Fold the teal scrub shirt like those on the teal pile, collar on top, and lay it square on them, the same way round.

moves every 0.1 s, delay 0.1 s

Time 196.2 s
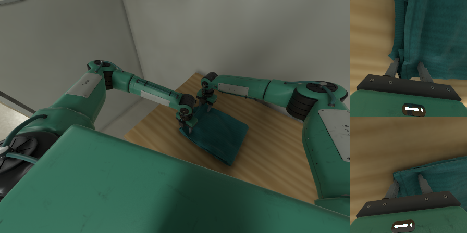C557 R549657369508600494575490435052e604569308 L517658332507600494575491435053e426580354 E518557

R503503496 L502503496
R503503496500500500495 L502502497500500500496
R503503497 L502503497
R503503497500500500496 L502503497500500501495
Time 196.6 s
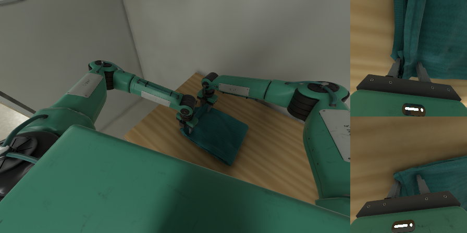C557 R550657368508599493575490435044e605569308 L518658331507600494575491435045e427581354 E518557

R503503497 L502503496
R503503497500500500495 L502503497500500500496
R503503496 L502503496
R503503497500500501495 L501503496500500501495
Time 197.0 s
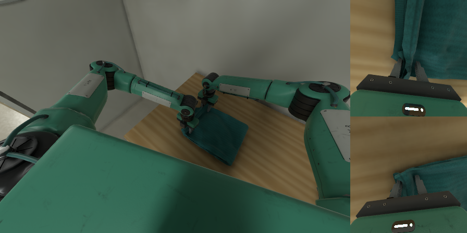C557 R550657368508599493575489435036e605568308 L519658330508600494575491435036e428581354 E518557

R503503497 L502503496
R502503497501500500496 L502503497499500501495
R503503497501500500500 L502503496
R503503497500500500495 L501503497500500500495
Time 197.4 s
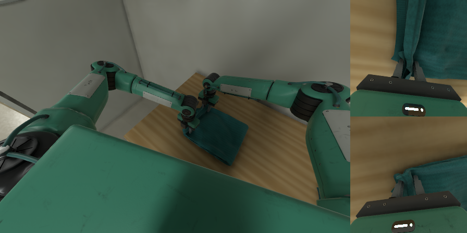C557 R551657367508599493575489435028e606568307 L520658330507600494575491435028e429581354 E518557

R503503497 L502503496
R503503497500500501494 L502503496500500501494
R503503497 L502503496
R503504497500500500490 L502504496500500500490
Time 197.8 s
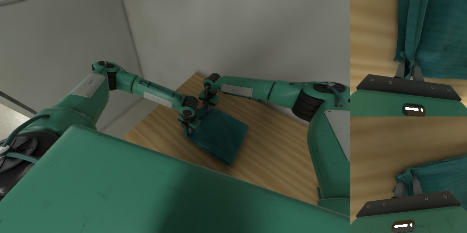C557 R552657366508599493575489435021e608568307 L521658329507600494575491435020e430581354 E518557

R503503496500500500490 L502503496500500500490
R503504496500500500492 L501504496500500501494
R503503497500500500492 L501504497499500501494
R503503498500500500494 L500504497499500500495
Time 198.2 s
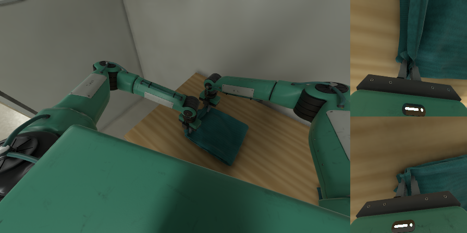C557 R553657366508599493575489435013e608568306 L521657328507600495575491435010e431581355 E518557

R502504499500500500494 L499503497499500500495
R502504499500500500494 L499503498500500501495
R502503499
hold
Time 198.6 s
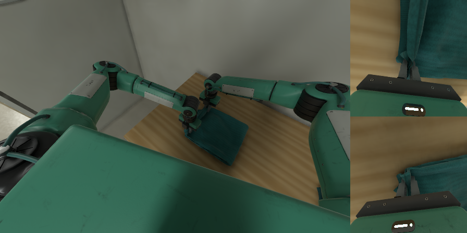C557 R553657365508599492575489435011e608568306 L521657328507600494575491435009e431581355 E518557

hold
hold
R502498499501501501500 L500499497
R503493498502501501500 L501493496500501501500
R504488498503500502500 L502488495
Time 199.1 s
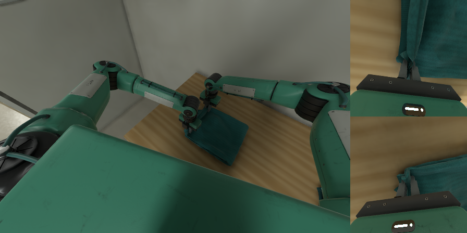C557 R553656365507599493575489435011e609567306 L521657328507600494575491435009e431581355 E518557

R504484497503500502500 L503485495501500502500
R505482496502501502500 L504482495501500502500
R506481494 L505481493501500502500
R507480493501500501500 L506481492501500501500
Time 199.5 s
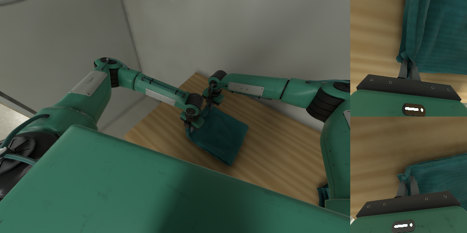C557 R555650364505600496575494434010e614564303 L523650326504600495575494434009e433578355 E518557

R508480492502500502500 L507481492501500501500
R510481491 L509480491501500502500
R511482490501500501500 L510481490501500502500
R511483489501500501500 L511483489e519489502
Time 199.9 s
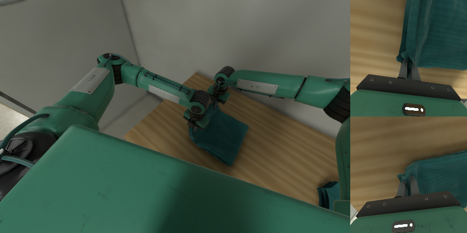C557 R558643361503600498575497434010e620559299 L526643323503600497575496434009e438575356 E518557

R511484489501500502500 L511484489501500501500e518490502
R511486489501500502500 L511485489501500501500
R511488489501500501500 L510487489501500501500
R510489491 L510490490501500501500
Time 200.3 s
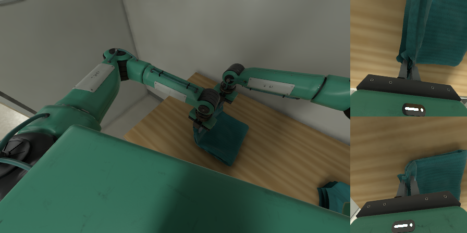C557 R563636356500600500575500434010e627556294 L531635319501600498575498434009e446571357 E518557

R508491492501500501500 L508492491
R505495494 L504495494
hold
hold
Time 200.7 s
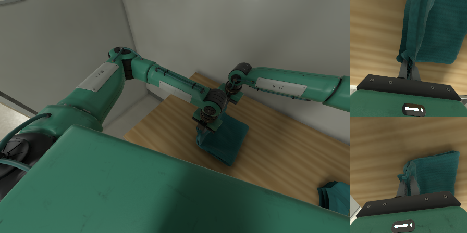C557 R566633354499600501575501434010e631554290 L534633316500600499575500434009e451569357 E518557

hold
hold
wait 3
R499499500
hold
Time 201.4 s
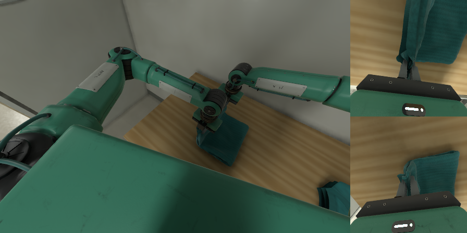C557 R566633354499600501575501434010e631554289 L534633316500600499575499434009e451569357 E518557

hold
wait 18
R504492495500500499500 L504493495501499500500
R509486490 L509486491
R512482488 L513483489
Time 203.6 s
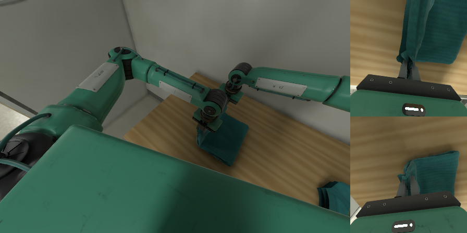C557 R567632353500600500575500434010e632553289 L534632315500600500575500434009e452569357 E518557

R513482487 L513483488
R512482488 L512483488
R512482488 L512482488
R512482488e509490488 L512482489
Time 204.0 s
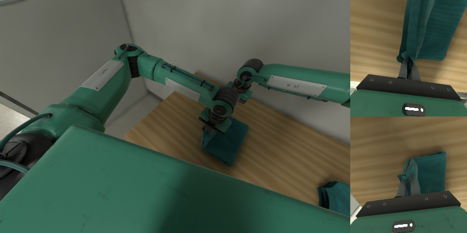C557 R572625349500600501575500434010e636549283 L540625311500600500576500434009e459566357 E518557

R512481488e509489487 L512482488
R512481488e509489486 L512481488
R512480488e509492486 L512480488
R511479488 L512479488
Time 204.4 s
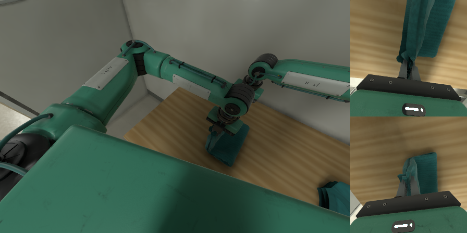C557 R577618344500600501575500434010e641545277 L545618306500600500576500435009e467562355 E518557

R511479488 L511480488
R511479489 L511480488
R511478489 L511479489
R511478488 L511479488
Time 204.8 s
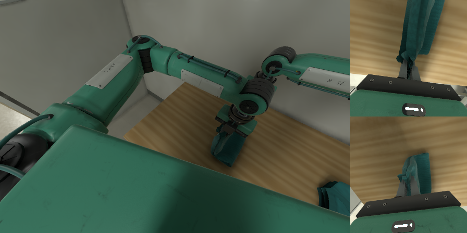C557 R583609339500600501575500434010e645541270 L551610302500600500576500435009e474558353 E518557

R512478488 L512478488
R512477488 L512477488
R511477488 L511477488
R510476489 L510477489e515483492
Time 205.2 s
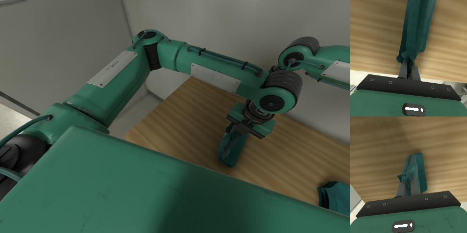C557 R587602335500600501575500434010e649539263 L555602298500600500576500435009e481553351 E518557

R510477490e504490487 L510477490e514483492
R508477492 L509477491e512486493
R506477492 L506478493e511489493
R504477494500501500500 L503478495500501500500
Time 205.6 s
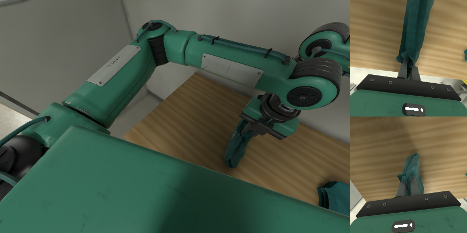C557 R593591331500600501575500434010e650535257 L561592293500600500576500435009e487546348 E518557

R504477495500502500500 L501477497500502500500
R505477495500505500500 L499477500501504500500
R506476494500507500500 L498476502501506500500
R507476492500509500500 L496476503500509500500e495482499
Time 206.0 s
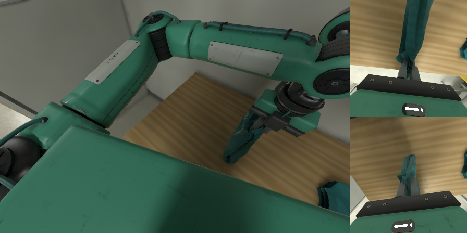C557 R595582328500600500573500432010e651532253 L562582292500600500573500432009e488541346 E518557

R507477491500511500500 L495477505500511500500e490476500
R507478491500513500500 L494480507500512500500e491481500
R507482490500513499500 L493483508500513500500e493491501
R507487490500513499500 L494487508500513500500e494497502
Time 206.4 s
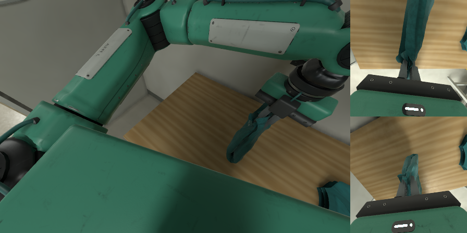C557 R599573325500600501562501422010e652529249 L561573294500600501563501422009e486533346 E518557

R507491489499514500500 L495491508500513500500e491492502
R507493489499515500500 L495494509500514500500e489486501
R506495488500515500500 L495494510500515500500e490492502
R505495487500515500500 L495495511500515500500e492501504
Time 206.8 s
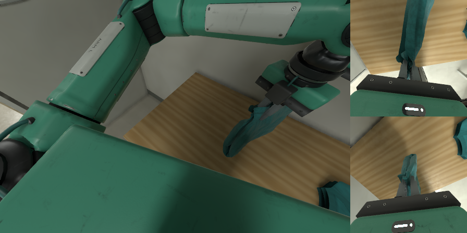C557 R602569321500600500545500411010e653528244 L559569298500600501546501411009e482529346 E518557

R505495486500516500500 L495496512500516500500
R504495485500517500500 L496496513500517500500
R504496484500518499500 L497497513500518500500e493498502
R503496484500518499500 L498497514500518500500e490490501
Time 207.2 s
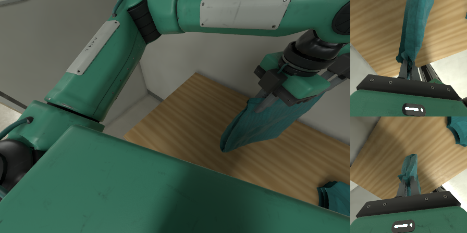C557 R605567315500600500524500403010e655529238 L558568303500600500525500403008e479530348 E518557

R501496483499519500500 L498496515500519500500e492493501
R500497483499519500500 L499496515500519500500
R500498483500519500500 L500497515500519500500
R498498483500519500500e502500486 L502497516500519499500
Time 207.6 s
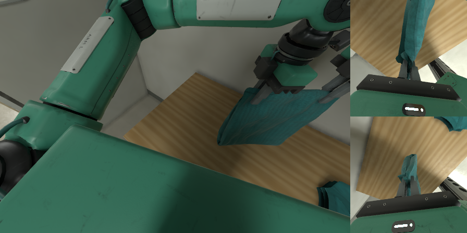C557 R606566310500600500501500400010e656530232 L558567309499600500501500400008e475528349 E518557

R497497483500519500500 L503498515501519500500
R496497484500519500500 L504498514501519500500e500498499
R495498484500519500500 L505498513500519500500e497491498
R494498485499518500500 L505498513500518500500e500494498
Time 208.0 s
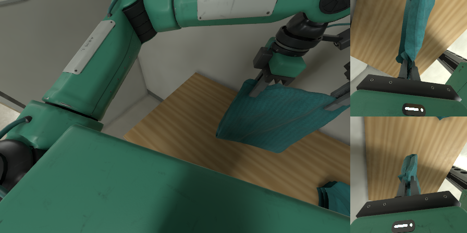C557 R606566302500600501470501405010e657530226 L559566316499600501471500404008e475529349 E518557

R494498486499517500500 L506498513500517500500e504501499
R493499487500517500500 L507499512500517500500e504505500
R493499487500517500500 L507499511500517499500
R492498487500516500500 L508499510500516499500
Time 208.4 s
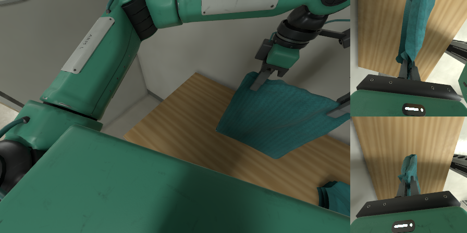C557 R604566296500600500447500415010e657531222 L563566322499600500448500414008e476528349 E518557

R491498488500516500500 L508499509500516500500
R491499490500515500500 L509499508500516500500
R491499491500515500500 L509499508501515500500
R490499491500515500500 L509499508501515500500
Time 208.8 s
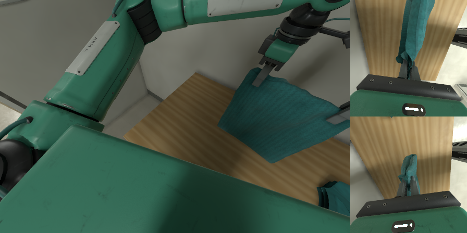C557 R601566292500600500430500429010e657531220 L567566326500600500430500429008e479530348 E518557

R489498491499515500500e499495499 L509499507500515500500
R489498491499515500500e498494500 L510499506500515500500
R490499492500515500500e499497499 L510499505500514499500
R490499493500514500500e499497500 L510499504500514499500
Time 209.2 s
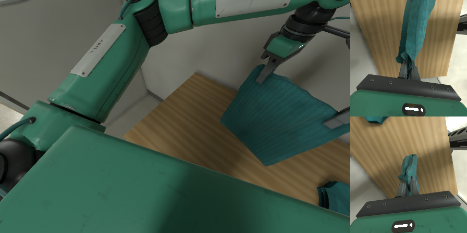C557 R597566288500600500416500446010e657529219 L571566330499600500416499445008e482531347 E518557

R489499494500513500500 L510499504500514500500
R489499494500513500500 L509499504501513500500
R489499495500513500500 L509499503501513500500
R489498495500513500500 L510499502500513499500
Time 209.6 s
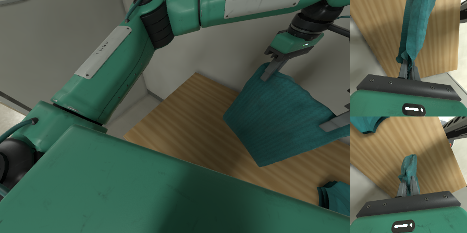C557 R593566286500600500407500463010e656528219 L576566332499600500407500463008e487532345 E518557

R489498496500513500500 L510498502500512500500e511497493
R490499497500512500500 L509499501500512500500e509490492
R490499497500512500500 L509499501500512500500e507489492
R490499497500511500500 L508499501500511499500e510493493
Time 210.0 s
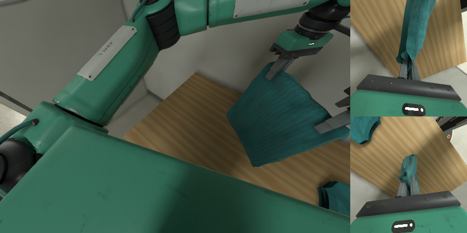C557 R590566285500600500402500480010e656526221 L581566333499600500402499480008e490530342 E518557

R490499498500511500500 L508499500501511499500
R490499498500511500500 L508498499501511500500
R491498499500511500500 L508498499500510500500
R491499499500510500500 L508499499500510500500
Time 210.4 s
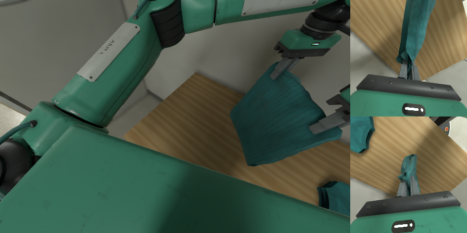C557 R586566284500600500400500496009e655523222 L585566333500600501400500496008e494528340 E518557

R491499499500509500500 L507499499500509500500
L503499499500506500500
R497498499500502500500 L500499499
hold
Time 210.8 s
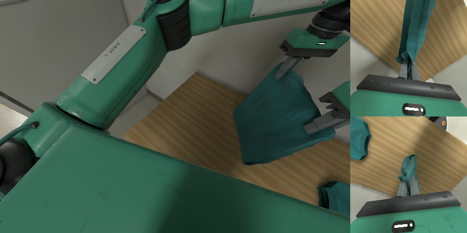C557 R583566284500600500400500508009e654521224 L588566333499600500400499507008e497529338 E518557

hold
hold
hold
R498499499 L498498499
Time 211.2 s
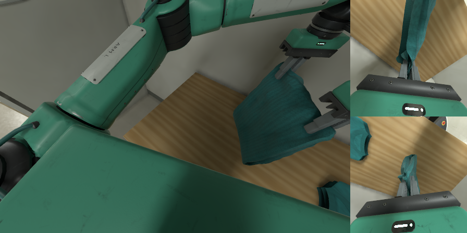C557 R583566284500600500400500508009e654521224 L588566333500600500400500507008e497529338 E518557

R497499499 L497498499
hold
hold
hold
hold
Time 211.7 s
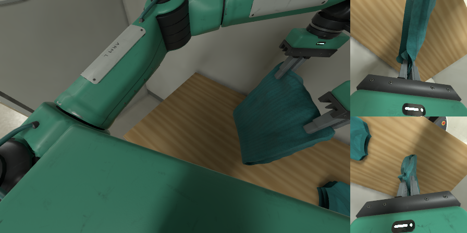C557 R583566284500600500400500508009e654521225 L588565333500600500400500507008e497529338 E518557

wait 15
B500495496
B499487489
B497478482
B496470475
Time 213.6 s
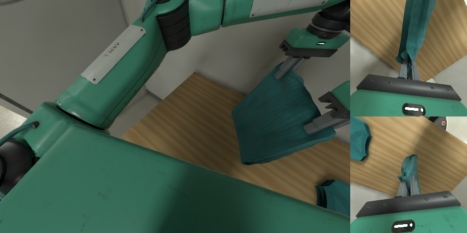C558 R584565284501600500400501508009e656521224 L588565333500600500400500507008e499529337 E518557

B495462468
B494455462
B493450457
B492444452
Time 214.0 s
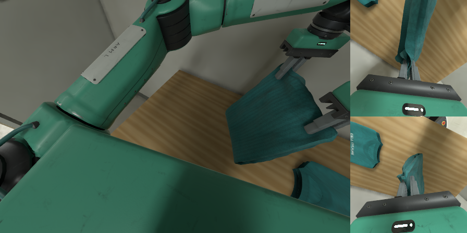C557 R583566284500600500400500508009e654521224 L588565333500600500400500507008e498529337 E518557

B492440448
B491436446
B490434443
B490433443
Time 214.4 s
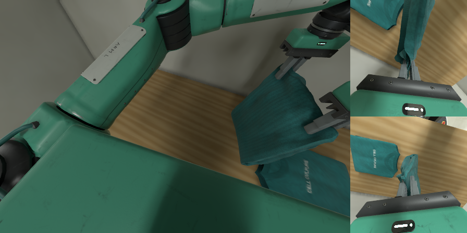C557 R583566284500600500400500508009e654521224 L588566333500600500400500507008e497529337 E518557

B490433443
B490434444
B490437446
B492441449
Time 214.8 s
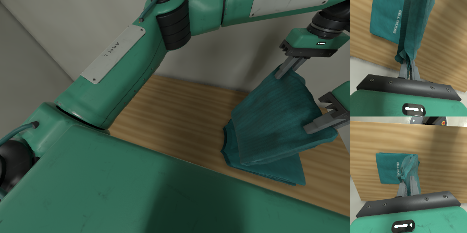C557 R583566284500600500400500508009e657521220 L588565333499600500400499507008e502529336 E518557

B493446453
B493451458
B494457464
B496464470
